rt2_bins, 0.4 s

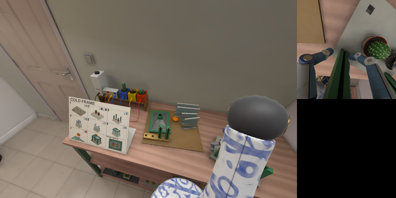R 403 -168 61, 2 2 -100, -39 -92 -2, 35, tips 0 -46 147, 13 8 147, -13 8 147. Base. Camera 20 174 722, 74 19 -64, 25 -97 0

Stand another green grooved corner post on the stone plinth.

0 128 127 146 128 128 128 194 128 129 128 128 128 128 128 128 128 128 128 128
